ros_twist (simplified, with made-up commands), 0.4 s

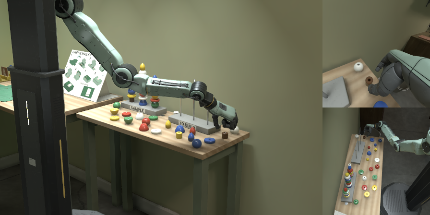R 485 -602 68, 39 20 -90, 47 -88 0, 33, tips 19 20 149, 19 92 150, 8 52 90, -13 48 80. Camera -1238 -1545 738, 76 59 -28, 61 -79 0

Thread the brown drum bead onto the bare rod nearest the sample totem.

twist: {linear: {x: 0.026, y: 0.010, z: -0.063}, angular: {x: -0.01, y: -0.01, z: -0.01}}
gripper: {position: 0.023}
thumb: {thumb_x: 0.000, thumb_y: 0.017, thumb_z: 0.000}
index: {index_x: 0.001, index_y: -0.016, index_z: 0.000}
middle: {middle_x: 0.000, middle_y: 0.000, middle_z: 0.000}
ring: {ring_x: 0.000, ring_y: 0.000, ring_z: 0.000}
